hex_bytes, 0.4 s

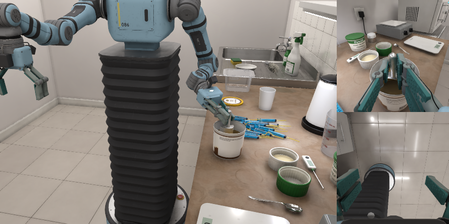R -437 294 775, 0 100 0, -98 0 20, 120. L 207 400 862, 42 29 -86, -90 1 -44, 14. Camera 536, 0 41 91, 100 0 0

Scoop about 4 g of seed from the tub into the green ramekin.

80080080080080080000087981787182A53D863FF4
